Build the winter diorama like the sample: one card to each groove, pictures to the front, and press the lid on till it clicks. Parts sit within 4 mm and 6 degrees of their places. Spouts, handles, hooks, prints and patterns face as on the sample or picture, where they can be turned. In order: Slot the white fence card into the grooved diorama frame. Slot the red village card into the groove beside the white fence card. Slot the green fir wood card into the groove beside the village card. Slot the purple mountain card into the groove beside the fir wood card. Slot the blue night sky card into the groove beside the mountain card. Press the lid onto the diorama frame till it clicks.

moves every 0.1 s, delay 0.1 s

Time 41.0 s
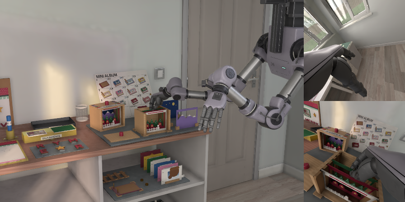C514 R501649793465593492448488585000t515538624i521552625m505550625r488542557l472539551e612618775 L554612603486599495540510591096t515512623i526395624m505394625r484394622l460398603e630618648

R500491500i500501500m500501500
R501483501
R506477502t500500499i500502500m500502500
R513475504t500499500
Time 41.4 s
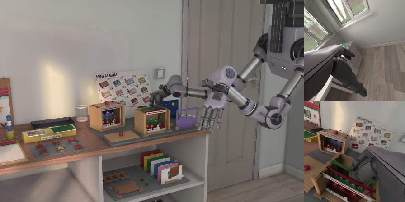C514 R502642794465593492448488585001t515536624i521553625m505552625r488542557l472539551e612618775 L554611603486599495540510591096t515512623i526395624m505394625r484394622l460398603e630618648

R526482507500501499500t500495500i500505500m500505500
R538490509500502498500t500492500i501509500m500511500r500499504l500499504
R547497511501502498500t500492500i501511500m500512500r500498506l501498505
R549500513501502498500t500495500r500498506l501498505
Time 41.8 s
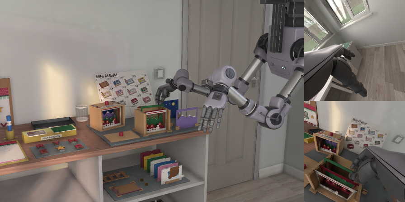C514 R516637797466594493450489586017t515529624i522562625m505562625r489541560l473538554e621625777 L554612603486599495540510591096t515512623i526395624m505394625r484394622l460398603e630618648

R552501514t500499500r500499505l500499505
R552501513500502498500
R551501513501502497500r500500502
R550502513501502497500
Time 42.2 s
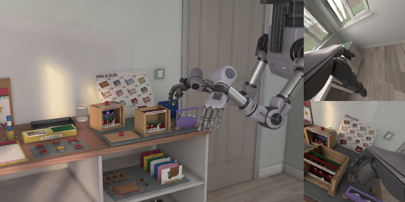C514 R538637803468595494452489587022t515528624i522566625m505565625r489540565l473537559e638632782 L554612603486599495540510591096t515512623i526395624m505394625r484394622l460398603e630618648

R547507512r500500501
R540513510500501498500
R526517507
R511516503
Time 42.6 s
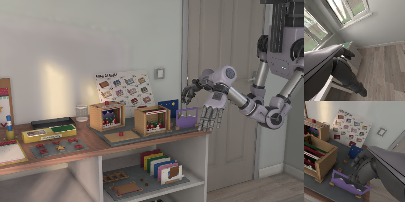C514 R554642807471595495453490587022t515528624i522566625m505565625r489540566l473537559e653635787 L554612603486599495540510591096t515512623i526395624m505394625r484394622l460398603e630618648

R502510500
R501505500
hold
hold
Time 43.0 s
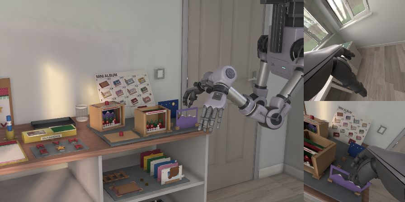C514 R555644807471596495453490587022t515528624i522566625m505565625r489540566l473537559e655636788 L554612603486599495540510591096t515512623i526395624m505394625r484394622l460398603e630618648

hold
R499507500t500501500i500499500m500498500
R500513501t500504500i500495500m500495500
R501517501m500495500
R500514500t500504500i500495500m500495500
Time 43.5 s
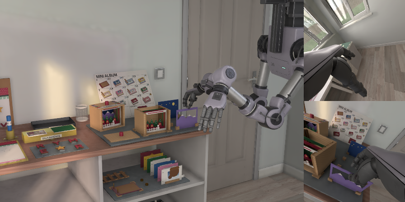C514 R555648807471596495452490587017t515530624i522563625m505562626r489540566l473537559e657636788 L554612603486599495540510591096t515512623i526395624m505394625r484394622l460398603e630618648

R500509500t500503500i500495500m500495500
Rt500503500i500495500m500495500
Rt500503500i500495500m500494500
R500500500t500504501i499495500m500494500
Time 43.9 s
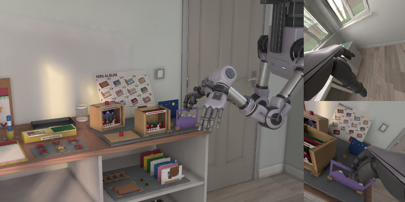C514 R555651807471596495452490587007t515534624i521557625m505556626r489540566l473537559e658636788 L554612603486599495540510591096t515512623i526395624m505394625r484394622l460398603e630618648

Ri499495500
R500499500t500505500
R500491500t500503499m500498499
R500481500t501507498i500497499m500496498r500500499
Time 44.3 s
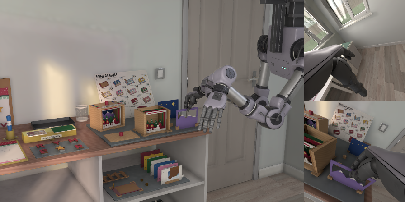C514 R555651807471596495453490587000t515537625i521552626m505552626r489540566l473537559e658636788 L554612603486599495540510591096t515512623i526395624m505394625r484394622l460398603e630618648

R499468500t501510496i500495497m500494496r500500497l500500498
R499459500t501512496i500494497m500494497
R499453500r500500497l500500497
R500453500t501512496i499493498r500500497
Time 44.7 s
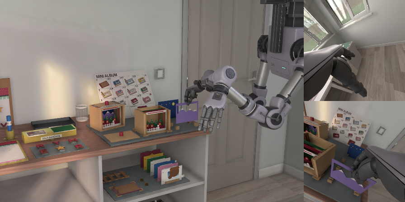C514 R555637807471595495453490587000t515539624i521552625m505551625r489540563l473537557e650635788 L554612603486599495540510591096t515512623i526395624m505394625r484394622l460398603e630618648

R498454500l500500498
R495455499m500494497r500500497l500500498
R486458498
R476463496500501500500r500501497l500501498
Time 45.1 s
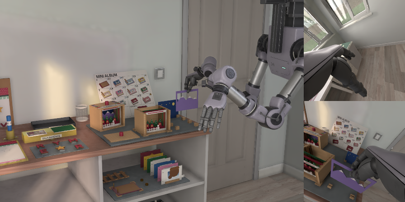C514 R553618807471595495453490587000t515539624i521552626m505550625r489540560l473537555e635631787 L554612603486599495540510591096t515512623i526395624m505394625r484394622l460398603e630618648

R463472495499501502500
R453481493499500503500
R447490492499500503500r500501499l500501498
R446496491499500503500
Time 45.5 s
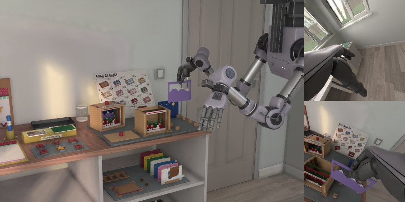C514 R537607805468595494453490588000t515539624i521552626m505550625r488541557l473538553e617623782 L554612603486599495540510591096t515512623i526395624m505394625r484394622l460398603e630618648

R446500492498500503500
R446502492498500504500r500501499l500501499
R447503492499500504500
R451504492499500504500
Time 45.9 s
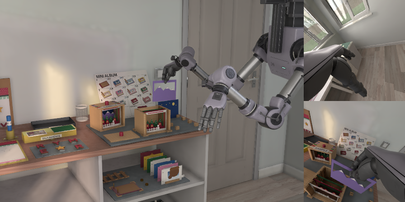C514 R514606802465593492454490588000t515539624i521552626m505550625r488542556l472539551e605613778 L554612603486599495540510591096t515512623i526395624m505394625r484394622l460398603e630618648

R465506495
R480508497
R490507498
R496504499
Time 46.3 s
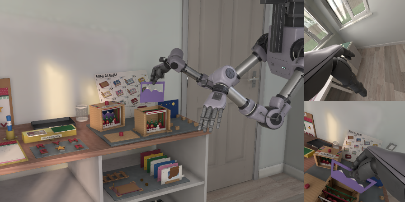C514 R501609800463592492454490588000t515539624i521552626m505550625r488542556l472540551e601609777 L554612603486599495540510591096t515512623i526395624m505394625r484394622l460398603e630618648

hold
hold
hold
R500507500499495502500
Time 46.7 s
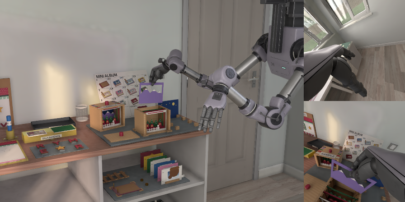C514 R501609799462592492454489588000t515539624i521552626m505550625r488542556l472540551e601609777 L554612603486599495540510591096t515512623i526395624m505394625r484394622l460398603e630618648

R501513500499492503500
R502516501499494502500
R501513501
R499510500
